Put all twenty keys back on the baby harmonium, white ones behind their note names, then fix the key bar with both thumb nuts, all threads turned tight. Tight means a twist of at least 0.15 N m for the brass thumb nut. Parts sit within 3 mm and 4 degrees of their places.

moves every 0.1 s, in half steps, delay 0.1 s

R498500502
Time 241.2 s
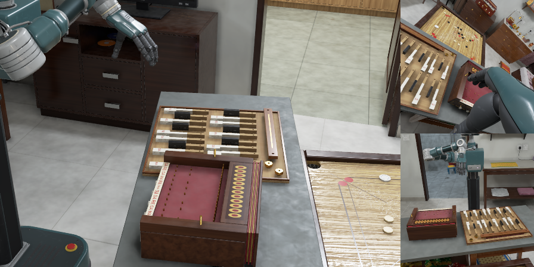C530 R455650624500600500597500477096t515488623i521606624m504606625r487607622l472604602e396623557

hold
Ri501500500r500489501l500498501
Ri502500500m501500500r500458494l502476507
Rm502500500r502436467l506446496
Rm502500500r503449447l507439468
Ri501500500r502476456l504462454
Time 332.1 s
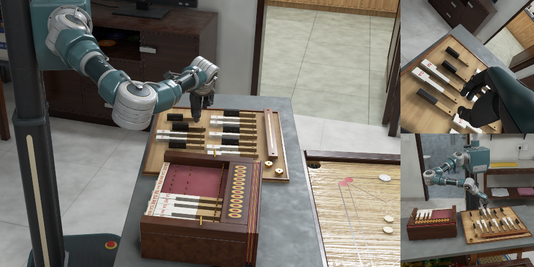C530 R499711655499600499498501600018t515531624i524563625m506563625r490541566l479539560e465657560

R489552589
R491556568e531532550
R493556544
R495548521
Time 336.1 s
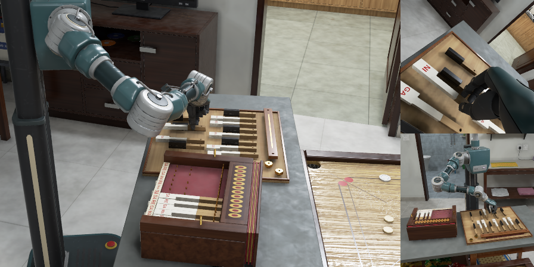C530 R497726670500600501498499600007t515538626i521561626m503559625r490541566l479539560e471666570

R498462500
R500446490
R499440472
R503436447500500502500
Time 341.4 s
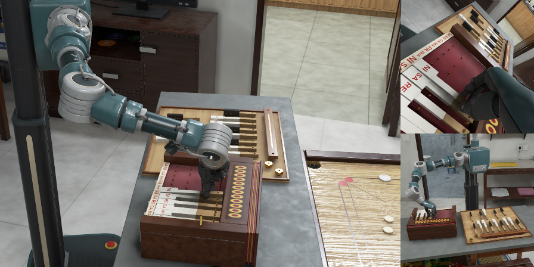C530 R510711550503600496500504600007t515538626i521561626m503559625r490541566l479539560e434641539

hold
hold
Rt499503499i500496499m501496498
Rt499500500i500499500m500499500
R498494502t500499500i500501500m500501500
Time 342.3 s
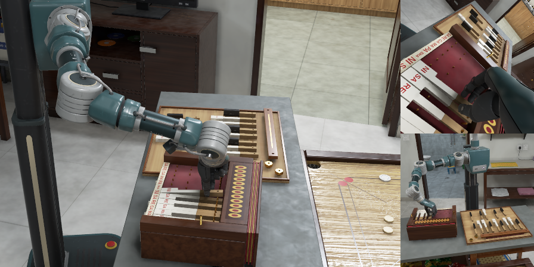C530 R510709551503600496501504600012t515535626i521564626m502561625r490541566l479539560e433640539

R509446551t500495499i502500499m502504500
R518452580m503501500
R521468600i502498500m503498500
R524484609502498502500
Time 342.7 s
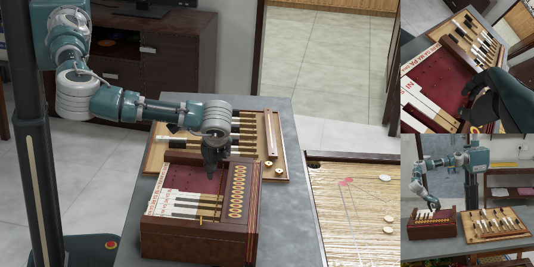C530 R512699563503600496500504600020t515530625i523564626m504565625r490541566l479539560e435640539

R525494611
R525498613t500501500
R523500614
R523500614502500500500e551514524
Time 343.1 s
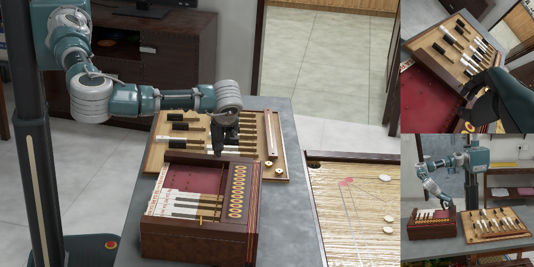C530 R518698587502600497499503600018t515530625i524564626m506564625r490541566l479539560e444644543

R523500614
R525498611
R525502611
R525504613502500500500
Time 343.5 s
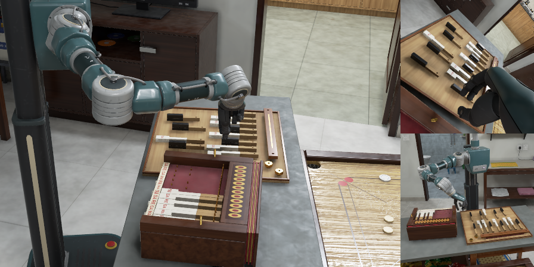C530 R523698611502600497499503600018t515531625i524564626m506563625r490541566l479539560e456647550

R523510614
R523516612502498500500e562516554
R523520610
R522524608
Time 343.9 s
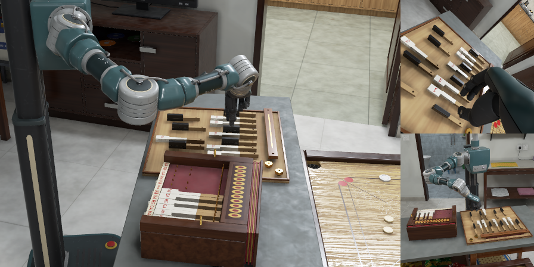C530 R529701634501600498498502600018t515531625i524564626m506563625r490541566l479539560e470651562

R522528608502500500500
R522530608
R522530608
R522530608500500500500e545516586
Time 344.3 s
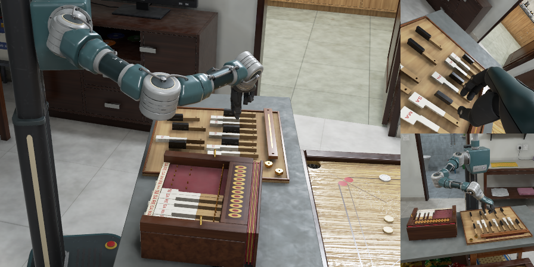C530 R534707657501600499498501600018t515531625i524564626m506563625r490541566l479539560e481657578

R522530608e542512592
R522528608502500500500e534514596
R520530608e529516601
R520532604
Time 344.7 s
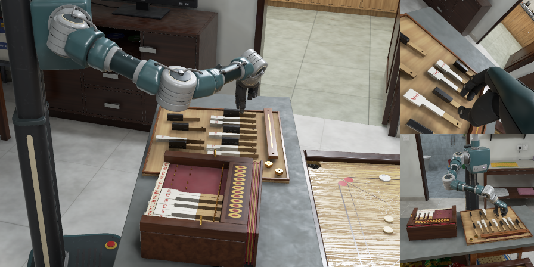C530 R539713680500600499498501600018t515531625i524564626m506563625r490541566l479539560e488660599

R518534596
R515540575502498500500
R509546551
R504544526
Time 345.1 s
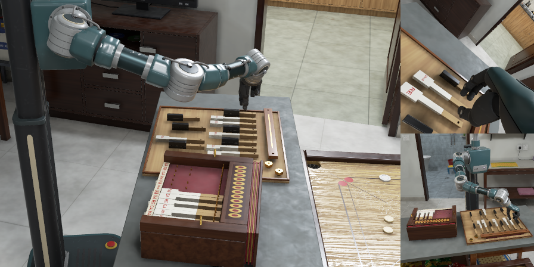C530 R543721699499600500497500600018t515531625i524564626m506563625r490541566l479539560e490664618

R500536510
R496522501
hold
hold
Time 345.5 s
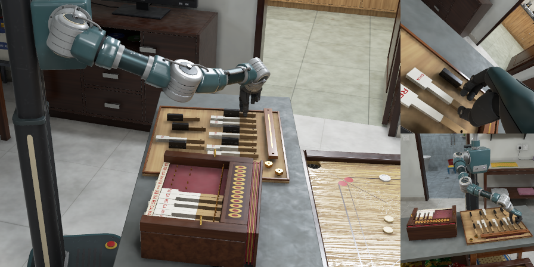C530 R544728701500600500497500600018t515531625i524564626m506563625r490541566l479539560e489666621

hold
R500510500
R502520500
R500526500
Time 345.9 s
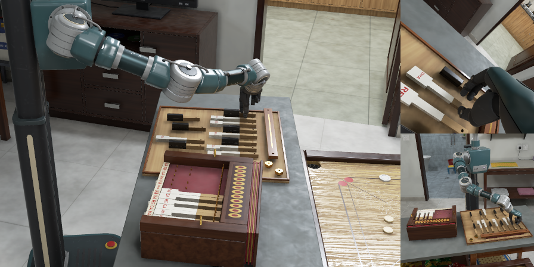C530 R544730701500600500497500600018t515531625i524564626m506563625r490541566l479539560e489667622

R498522500
R498514500
R498506500
hold
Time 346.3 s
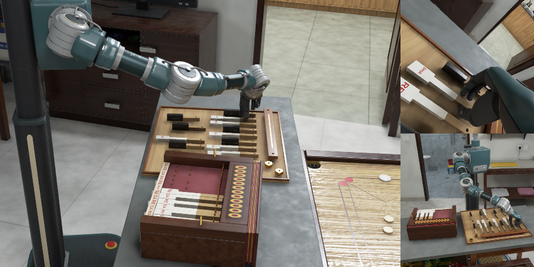C530 R544734700500600500497500600018t515531625i524564626m506563625r490541566l479539560e488669623

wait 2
Rt501511499i498495500m498494499
hold
Rt501510498i498495499m499494499
Rt502512497i498492498m500494498
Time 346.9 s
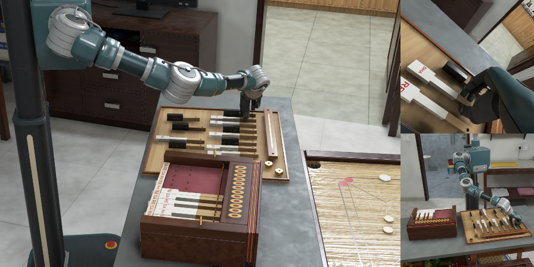C530 R544734700500600500497500600009t515536625i522561626m504560625r490541566l479539560e488669623

Rt502517495m500493498
hold
Rt501517495
Rt501518494i500491497
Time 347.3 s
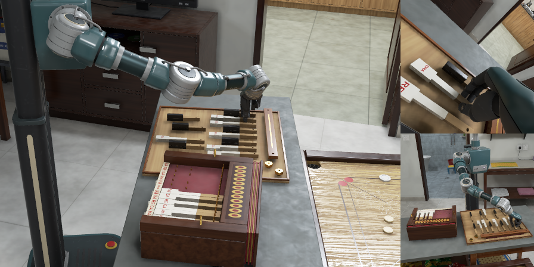C530 R544734700500600500497500600007t515538625i521561626m503559625r490541566l479539560e488669623

Rt500518494
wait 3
R498492502
R498482502
R498464502
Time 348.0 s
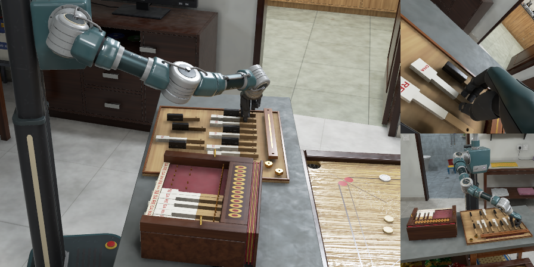C530 R544733701500600500497500600007t515538625i521561626m503560626r490541566l479539560e488668623

R496456501e510476486
R496468501
hold
hold
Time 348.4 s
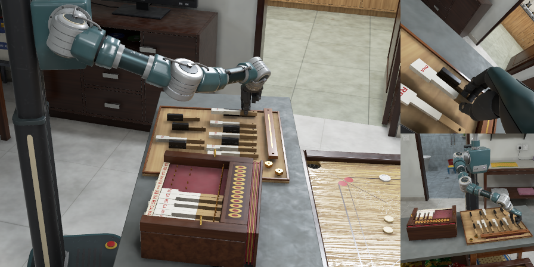C530 R544726700500600500497500600007t515538625i521561626m503560626r490541566l479539560e490665620

hold
R496480503
R496460501
R495446485
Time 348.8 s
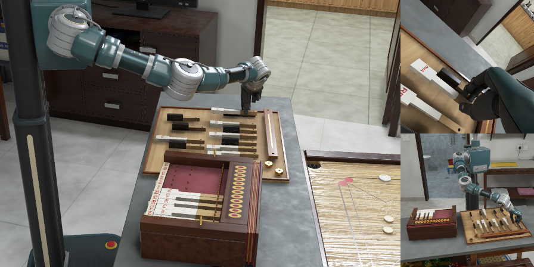C530 R544724701500600500497500600007t515538625i521561626m503560626r490541566l479539560e490663619

R490444465500502500500
R485448438
R478458415e491482408
R473464401500500502500e483484401
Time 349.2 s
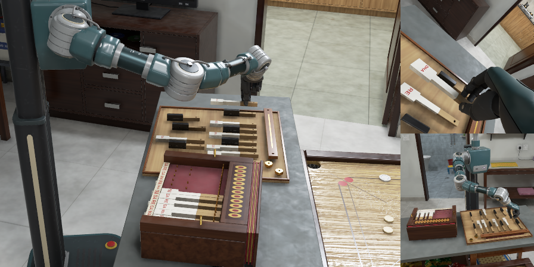C530 R542713691500600500498500600007t515538625i521561626m503560626r490541566l479539560e490659603

R473466399e476486405
R473470399e468488408
R473470399500502502500
R473470399
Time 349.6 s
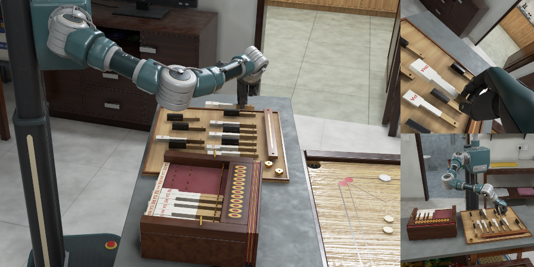C530 R537706668500600501498499600007t515538625i521561626m503560626r490541566l479539560e483656582

R475470399
R473470399
R473470399500500502500e452478431
R473470397
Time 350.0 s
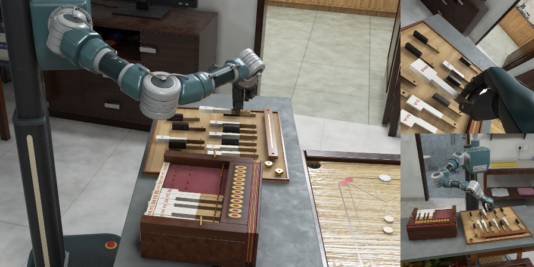C530 R532700646499600501499499600007t515538625i521561626m503560626r490541566l479539560e473653566

R473472397
R473478397498500502500
R473484397498502502500
R472490395
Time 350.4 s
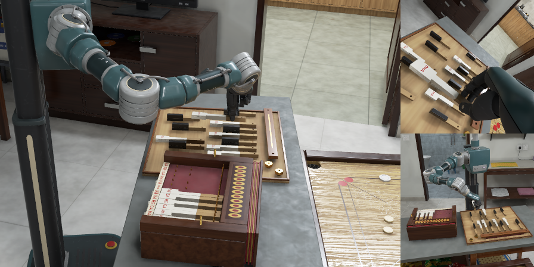C530 R527695624498600501500499600007t515538625i521561626m503560626r490541566l479539560e461649554

R472494395500500502500
R472496393500500502500e447480464
R472498393e448480468
R472498395500502502500e453482473
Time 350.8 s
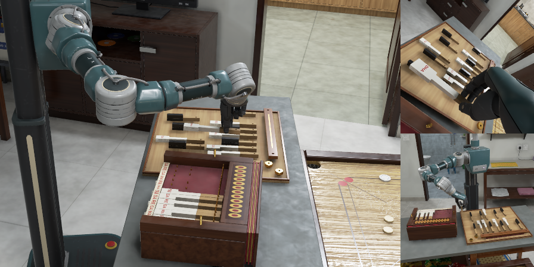C530 R521694601498600502500498600007t515538625i521561626m503560626r490541566l479539560e449645545

R470498395e460484478
R472500395498500502500e461486482
R472504395498500502500e469488487
R474514403
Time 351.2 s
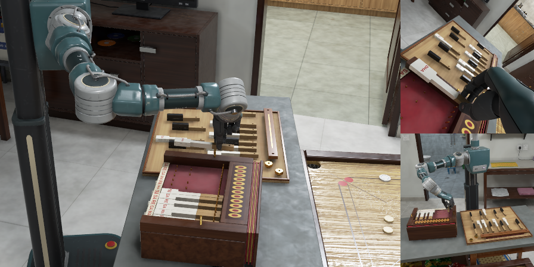C530 R516694578497600502501498600007t515538625i521561626m503560626r490541566l479539560e440641541

R475526413
R481540434
R486546456
R489542473
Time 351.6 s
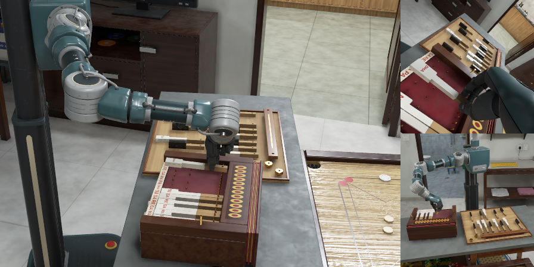C530 R512701560496600502501498600007t515538625i521561626m503560626r490541566l479539560e437642540

R493530483
R495516493
hold
hold
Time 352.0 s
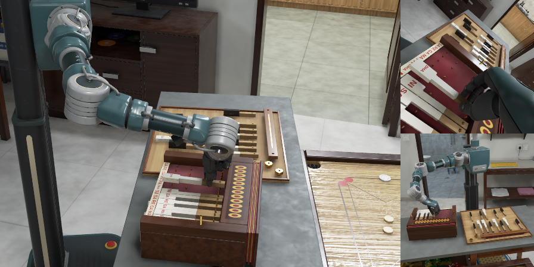C530 R511707557496600502501498600007t515538625i521561626m503560626r490541566l479539560e437643540

hold
R498500500500502498500
R496502501502502498500
R494502501502502498500
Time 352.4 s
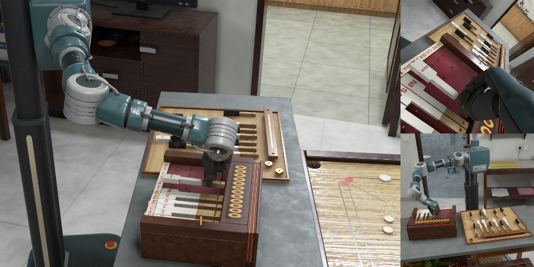C530 R511708557497600502502498600007t515538625i521561626m503560626r490541566l479539560e437642540

R496504503
R498504502
R499504504
R498504502
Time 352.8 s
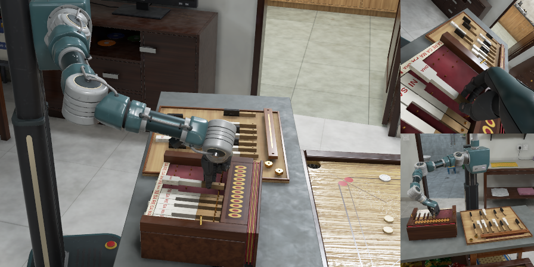C530 R511709557497600503503497600007t515538625i521561626m503560626r490541566l479539560e437643540

R498504502
hold
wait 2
R496500503
R496502503500502498500
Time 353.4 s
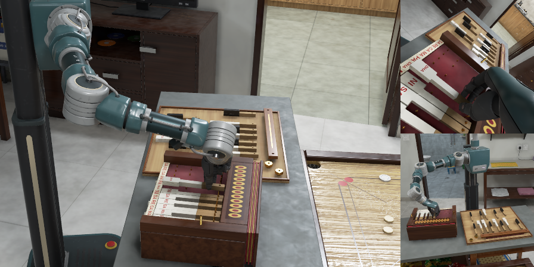C530 R511709557497600503502497600007t515538625i521561626m503560626r490541566l479539560e437643540

R496506503499502496500
R494508503499502496500
R496508503499500494500
R496506501
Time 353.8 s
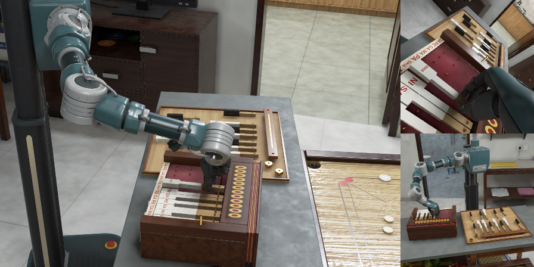C530 R511711557500600503504497600007t515538625i521561626m503560626r490541566l479539560e435642540

R496506501500498498500
R498506502500496502500
R498506502
R498506502498500502500
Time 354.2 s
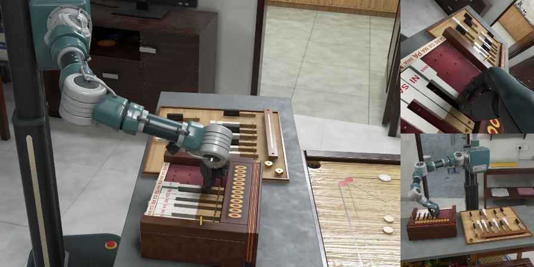C530 R511713557500600503502497600007t515538625i521561626m503560626r490541566l479539560e436643540

hold
hold
R498498502
hold
Rt499504498i500493498m500495498
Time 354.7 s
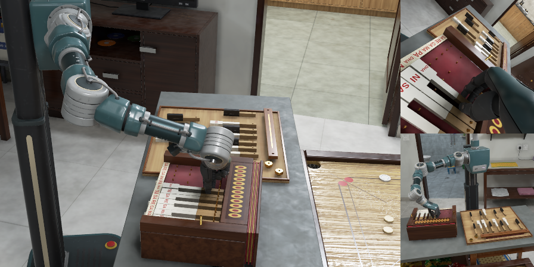C530 R511714557499600502502498600007t515538625i521561626m503560626r490541566l479539560e437643540

Rt500501499i500498499m500498499
Rt501500500i500501500m500501500
R499496504t500501500i500502500m500502500
R499490506t500499500i500502500m500503500
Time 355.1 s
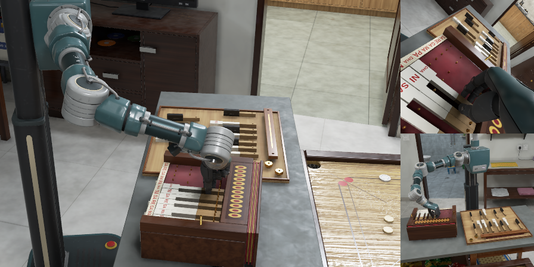C530 R511714557499600502502498600011t515536625i522563626m503561626r490541566l479539560e437643540

R497480507t500498500i499503500m500503500
R497470507t500494499i500505500m500506500
R503454520t500494499i501502500m502503500
R509440539t500496499i502499499m502500499
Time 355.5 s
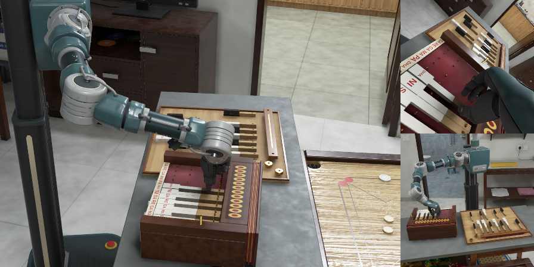C530 R511708559499600502502498600020t515531625i522567626m503566626r490541566l479539560e436642540

R517442566i502497500m502497500
R522456585i501497500m502498500
R527474599m501499500
R530488605i500499499e541508515
